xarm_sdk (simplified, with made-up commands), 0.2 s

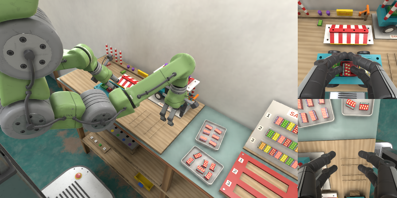R 463 -322 124, 0 0 -100, -100 -1 0, 50, tips 19 -33 147, 18 33 147, -18 33 147, -18 -33 147. L 439 23 120, 55 1 -84, 1 -100 0, 0, tips 18 6 146, 18 -7 146, -18 -18 146, -18 15 146. Base. Camera -24 -585 732, 56 46 -69, 66 -75 4
right.set_servo_cartesian([462.7, -321.7, 123.6, -179.8, 0.2, -89.7])
right.set_gripper_position(337)
right.move_thumb(18.8, -33.3, 147.0)
right.move_index(18.4, 32.6, 146.6)
right.move_middle(-18.4, 32.9, 147.0)
right.move_ring(-18.4, -32.5, 146.8)
left.set_servo_cartesian([438.6, 23.4, 119.5, 180.0, -33.1, 0.8])
left.set_gripper_position(0)
left.move_thumb(18.3, 6.2, 145.8)
left.move_index(18.4, -6.8, 146.1)
left.move_middle(-18.4, -17.6, 146.0)
left.move_ring(-18.4, 14.9, 146.4)
base.move(0.0, 0.0, 0.0)

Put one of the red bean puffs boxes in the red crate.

right.set_gripper_position(338)
right.move_index(18.4, 32.7, 146.5)
right.move_middle(-18.4, 33.0, 146.9)
right.move_ring(-18.4, -32.6, 146.8)
left.set_servo_cartesian([440.4, 23.5, 113.9, 180.0, -33.1, 0.7])
left.move_thumb(18.3, 3.4, 145.0)
left.move_index(18.4, -3.1, 144.6)
left.move_middle(-18.4, -14.0, 144.9)
left.move_ring(-18.4, 10.4, 144.8)
